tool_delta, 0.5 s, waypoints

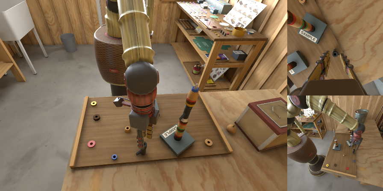R 22 502 293, 6 100 -1, -35 1 -94, 37. Camera 622, 3 69 72, 100 -4 0

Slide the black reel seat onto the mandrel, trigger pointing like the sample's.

R498500539499500500500
